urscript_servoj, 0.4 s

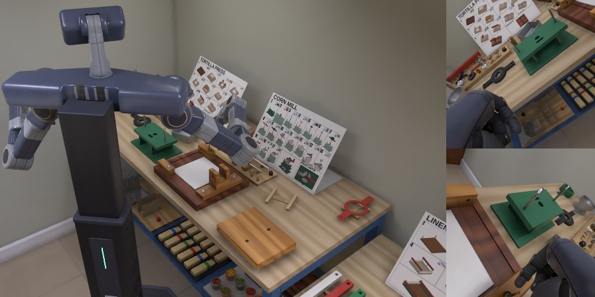R joints 68 53 -78 80 85 -77 -67, 471 -276 111, 0 0 -100, 33 94 0, 7, tips 15 31 125, 15 62 125, 7 44 75, -10 40 66, -21 39 59. L joints 82 39 -48 102 69 -104 -50, 389 366 207, 0 0 -100, -70 71 0, 9, tips 18 -30 107, 18 -64 108, 7 -44 74, -10 -40 66, -21 -39 60. Torso joints 692. Base. Camera -1198 -497 1172, 83 8 -54, 10 -99 1
servoj([1.1889, 0.9304, -1.3644, 1.3916, 1.4919, -1.3509, -1.1699]) # right
rq_move(237) # right
set_thumb([0.015, 0.031, 0.125]) # right
set_index([0.015, 0.062, 0.125]) # right
set_middle([0.007, 0.044, 0.075]) # right
set_ring([-0.010, 0.040, 0.066]) # right
set_little([-0.021, 0.039, 0.059]) # right
servoj([1.4283, 0.6779, -0.8368, 1.7731, 1.1988, -1.8177, -0.8787]) # left
rq_move(231) # left
set_thumb([0.018, -0.030, 0.107]) # left
set_index([0.018, -0.064, 0.108]) # left
set_middle([0.007, -0.044, 0.074]) # left
set_ring([-0.010, -0.040, 0.066]) # left
set_little([-0.021, -0.039, 0.060]) # left
set_torso([0.692])
set_base([0.000, 0.000, 0.0000])

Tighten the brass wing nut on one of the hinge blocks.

servoj([1.1914, 0.9141, -1.3707, 1.3824, 1.4768, -1.3366, -1.1707]) # right
rq_move(236) # right
set_thumb([0.014, 0.031, 0.124]) # right
set_index([0.015, 0.063, 0.126]) # right
set_ring([-0.010, 0.041, 0.066]) # right
rq_move(230) # left
set_little([-0.021, -0.039, 0.059]) # left
set_base([0.000, 0.000, -0.0002])
